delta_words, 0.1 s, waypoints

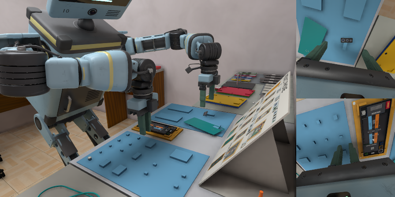R -25 304 596, 1 100 0, 58 0 82, 19. L 244 276 792, 0 100 0, 58 0 82, 100. Base. Camera 1098, -2 31 95, 100 5 0

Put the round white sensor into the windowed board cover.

R left 24 near 16 ccw 1 L left 1 down 1 near 1 tipright 1 close 1 B500500500
